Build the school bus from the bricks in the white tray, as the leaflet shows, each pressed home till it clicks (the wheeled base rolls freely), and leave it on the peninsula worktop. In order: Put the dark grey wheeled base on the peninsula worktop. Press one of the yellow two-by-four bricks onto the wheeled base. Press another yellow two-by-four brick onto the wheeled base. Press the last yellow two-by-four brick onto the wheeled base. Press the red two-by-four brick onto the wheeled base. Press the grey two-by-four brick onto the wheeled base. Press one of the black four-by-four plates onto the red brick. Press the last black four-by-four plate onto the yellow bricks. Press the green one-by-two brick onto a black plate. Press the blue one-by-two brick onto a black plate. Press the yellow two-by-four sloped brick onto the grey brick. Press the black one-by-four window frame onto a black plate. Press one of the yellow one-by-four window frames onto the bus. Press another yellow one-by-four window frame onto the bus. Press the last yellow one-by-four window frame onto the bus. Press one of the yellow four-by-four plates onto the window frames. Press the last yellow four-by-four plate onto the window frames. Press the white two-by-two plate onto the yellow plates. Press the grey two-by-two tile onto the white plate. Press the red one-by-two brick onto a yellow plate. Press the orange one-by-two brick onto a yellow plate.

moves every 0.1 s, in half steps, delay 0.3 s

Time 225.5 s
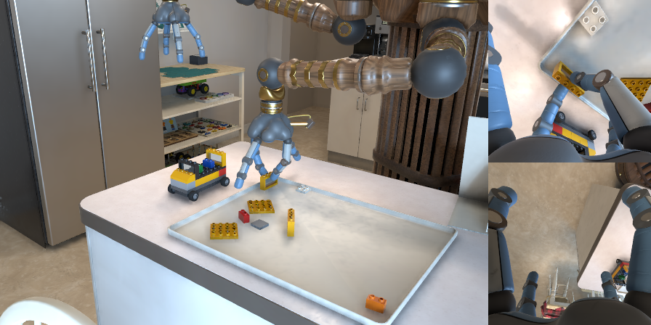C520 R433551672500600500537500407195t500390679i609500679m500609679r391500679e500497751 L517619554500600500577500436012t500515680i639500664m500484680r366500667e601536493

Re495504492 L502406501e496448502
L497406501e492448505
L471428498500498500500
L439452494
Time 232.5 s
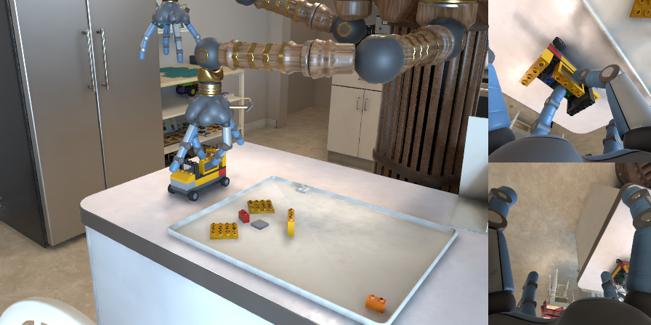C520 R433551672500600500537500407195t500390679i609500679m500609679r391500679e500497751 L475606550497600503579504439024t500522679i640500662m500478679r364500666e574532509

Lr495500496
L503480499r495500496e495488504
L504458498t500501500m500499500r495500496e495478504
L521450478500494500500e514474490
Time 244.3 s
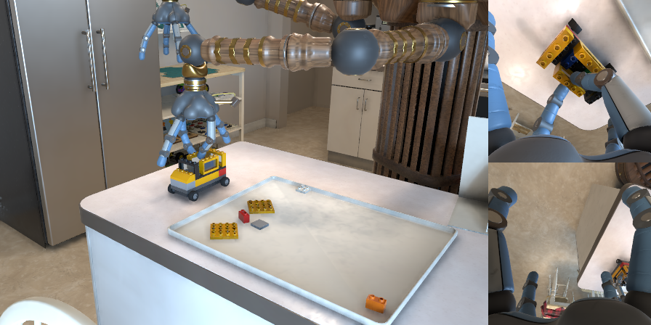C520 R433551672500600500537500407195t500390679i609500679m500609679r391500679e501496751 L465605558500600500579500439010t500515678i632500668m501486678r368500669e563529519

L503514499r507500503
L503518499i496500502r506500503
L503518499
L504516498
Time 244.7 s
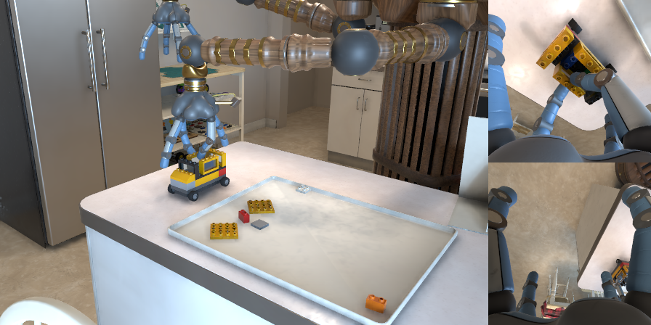C520 R433551672500600500537500407195t500390679i609500679m500609679r391500679e501496751 L465605558499600500579500439008t500514678i622500675m501486678r380500675e563530519

L504512498i498500501
L503506499
L503500499
L503498499
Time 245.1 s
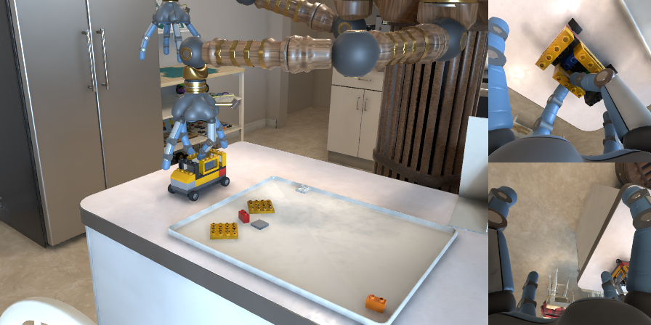C520 R433551672500600500537500407195t500390679i609500679m500609679r391500679e500496751 L465606558499600500579500439008t500514678i619500676m501486678r384500677e563530519

L504496498
hold
hold
hold
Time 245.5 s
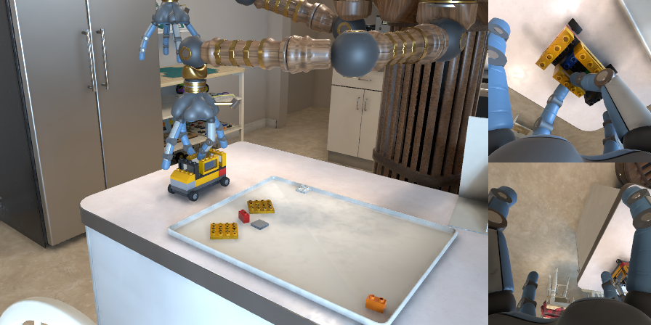C520 R433551672500600500537500407195t500390679i609500679m500609679r391500679e500497751 L465606558500600500579500439008t500514678i618500677m501486678r384500677e563530519

hold
hold
Lt500485491m500522486
Lt500501500m500501500
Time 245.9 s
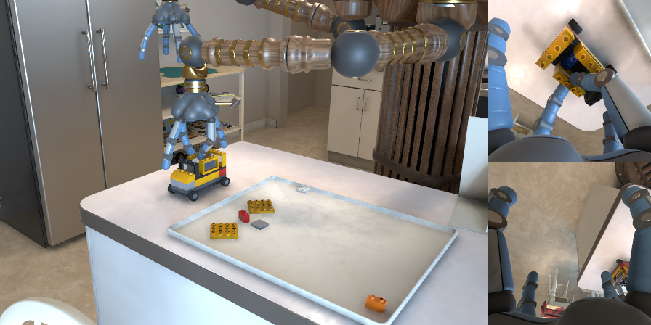C520 R433551672500600500537500407195t500390679i609500679m500609679r391500679e501496751 L465606558500600500579500439008t500514678i618500677m501486678r384500677e563530519

Lm500499500
Lt500501500m500499500
Lt500501499m500499499
Lt500502499m500498499
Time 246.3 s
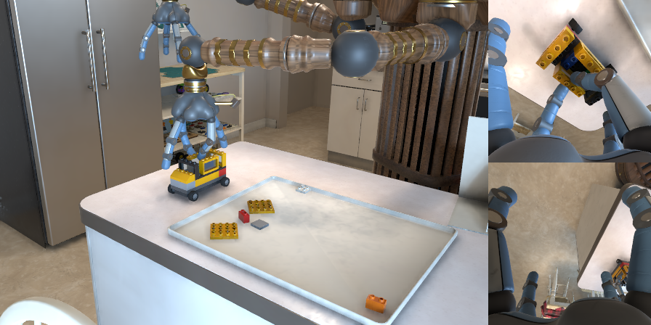C520 R433551672500600500537500407195t500390679i609500679m500609679r391500679e501496751 L465605558500600500579500439012t500516679i618500677m501485679r384500677e563530519

Lt500503499m500497499
Lt500502500
Li509500495m500498500r490500495
Lt500501501i517500490m500498501r483500491
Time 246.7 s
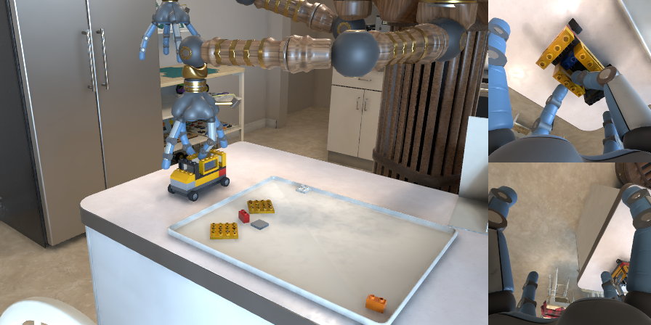C520 R433551672500600500537500407195t500390679i609500679m500609679r391500679e501496751 L465605558500600500579500439016t500518678i618500677m501482678r384500677e563530519

Li520500487r478500486
Lt500501501i515500489m499499501r484500489
Li511500491r488500490
Li508500494r492500494
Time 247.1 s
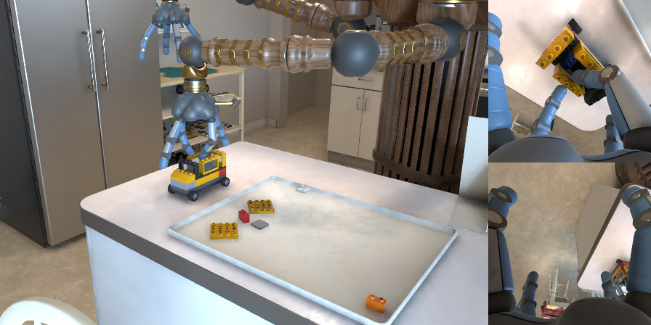C520 R433551672500600500537500407195t500390679i609500679m500609679r391500679e501496751 L465605558500600500579500439020t500520678i626500672m501480678r375500673e563530519

Lr495500496
L503488499i502500498r497500498
L503470499
L503460499
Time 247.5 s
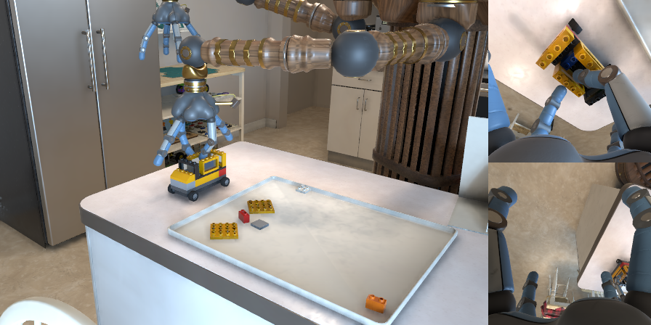C520 R433551672500600500537500407195t500390679i609500679m500609679r391500679e501496751 L465605558500600500579500439022t500521679i645500659m500479679r356500659e563530519

L504460501i501500499e493478507
L503468499
L503484499r499500499
hold
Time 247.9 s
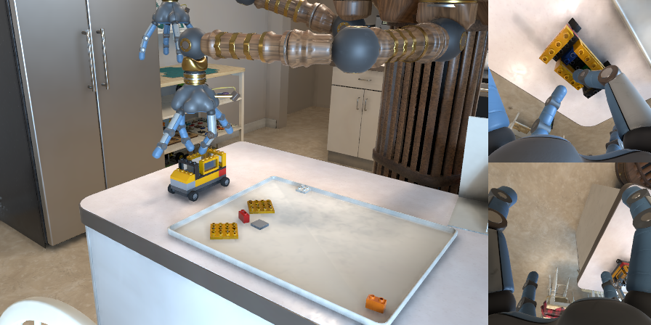C520 R433551672500600500537500407195t500390679i609500679m500609679r391500679e501496751 L465600558500600500579500439022t500521679i645500658m500479679r355500658e563528519

hold
hold
L503498499t500505502m500495502r498500498
Lt500526507m500474507
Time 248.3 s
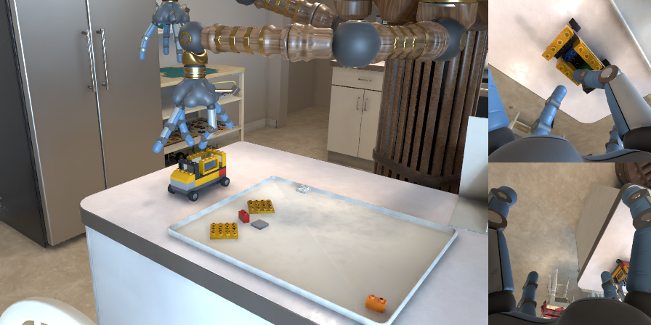C520 R433551672500600500537500407195t500390679i609500679m500609679r391500679e501496751 L465597558500600500579500439022t500521679i646500657m500479679r355500659e563525519

Lt500547508m500443507
Lt500568501m500427500
Lt500556495m500438492
Lt500539491
Lt500519494
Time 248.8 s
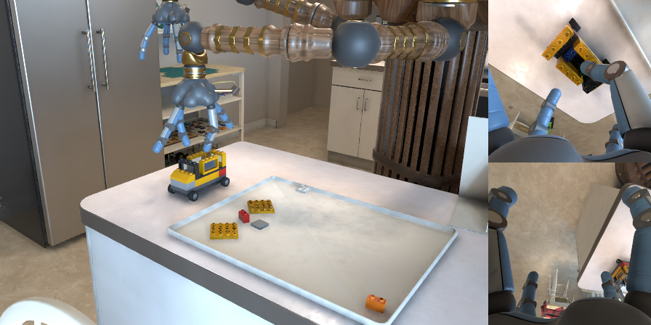C520 R433551672500600500537500407195t500390679i609500679m500609679r391500679e501496751 L465597558500600500579500439076t500548686i646500657m500452686r356500659e563525519

Lt500509497
Lm500498500
hold
L503496495t500490500m500504500r498500498
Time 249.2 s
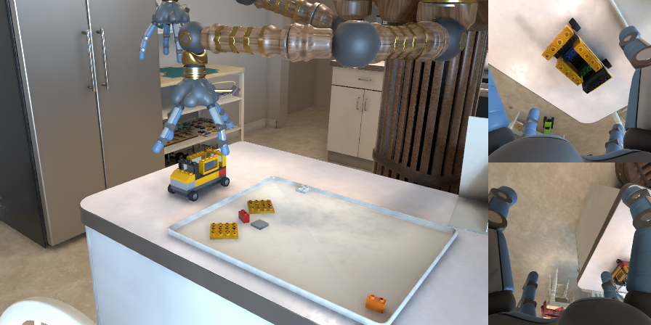C520 R433551672500600500537500407195t500390679i609500679m500609679r391500679e501496751 L465597558500600500579500439195t500609680i646500657m500392679r356500659e563525519

L506482483502496501500t500486500m500511500
L510474463502488501500t500488500m500511500
L515482429502480504500t500492500m500511500
L519494400504472505500t500495500m500511500e541506462
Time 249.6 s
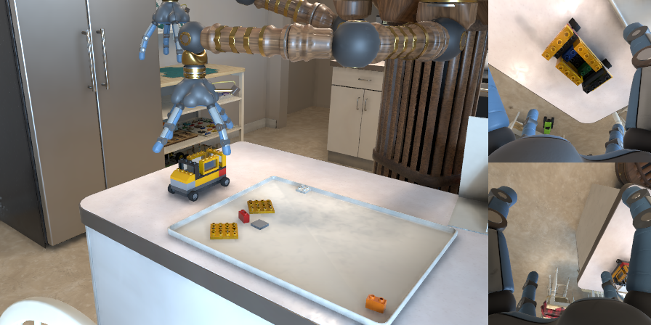C520 R433551672500600500537500407195t500390679i609500679m500609679r391500679e501496751 L465597558500600500579500439195t500611679i646500657m500390679r356500659e563525519

L522500390505470508500t500496500m500511500e549506458
L522502390505470508500t500495500m500511500e543508463
L522502393503468507500t500493500m500511500e545510467
L521502394502468508500t500492500m500511500e537508472
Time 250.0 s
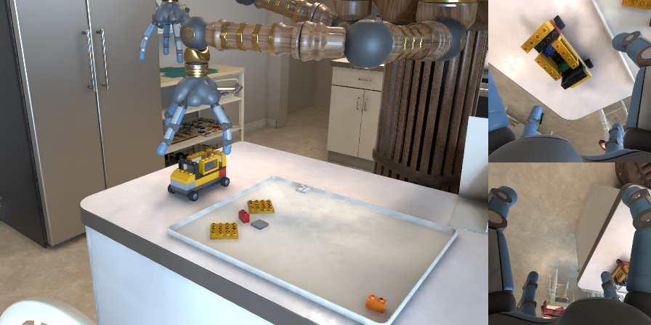C520 R433551672500600500537500407195t500390679i609500679m500609679r391500679e501496751 L467593544497600501587503451168t500594679i646500657m500407679r357500660e570524512

L519500393502470508500t500492500m500511500
L522500393500470507500t500492500m500512500
L522500393500470507500t500492500m500512500e526508481
L520504399500470507500t500492500m500512500e526506486
